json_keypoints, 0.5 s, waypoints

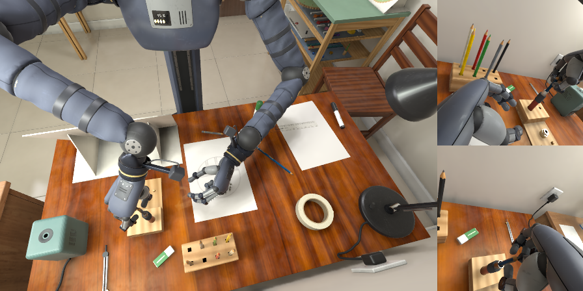R 618 -106 142, 0 0 -100, 85 -53 0, 9, tips 18 30 105, 18 64 107, 6 44 74, -9 40 66, -21 39 59. L 549 29 102, 5 -90 -43, -100 -5 0, 33, tips 15 -23 124, 24 -71 125, 6 -71 125, -10 -40 66, -21 -39 60. Base. Camera 764 70 708, -50 7 -86, 9 100 3
{"right": {"points": [617.7, -105.4, 261.9, 605.3, -98.0, 141.9, 630.1, -113.6, 142.0], "thumb": [17.8, 29.6, 105.5], "index": [18.1, 64.0, 107.4], "middle": [6.2, 43.6, 73.8], "ring": [-9.5, 39.8, 65.5], "little": [-21.0, 39.3, 59.4]}, "left": {"points": [543.2, 137.2, 153.8, 522.2, 27.6, 102.2, 575.2, 30.2, 102.4], "thumb": [14.9, -22.8, 124.4], "index": [23.9, -70.8, 125.2], "middle": [6.3, -71.0, 125.0], "ring": [-9.8, -40.1, 65.9], "little": [-21.0, -39.3, 59.6]}, "base": [0.0, 0.0, 0.000]}

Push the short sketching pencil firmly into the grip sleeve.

{"right": {"points": [617.7, -105.6, 259.5, 608.2, -99.8, 139.5, 627.4, -111.9, 139.5], "thumb": [17.8, 34.8, 106.7], "index": [18.0, 60.8, 107.6], "middle": [6.5, 43.3, 74.3], "little": [-21.0, 38.8, 59.1]}, "left": {"points": [543.2, 137.4, 154.0, 522.1, 27.8, 102.5, 575.2, 30.4, 102.6], "thumb": [15.1, -22.9, 124.5], "index": [23.9, -71.2, 125.3], "middle": [6.3, -70.2, 124.9], "ring": [-9.9, -40.5, 66.4], "little": [-20.7, -39.0, 60.3]}}
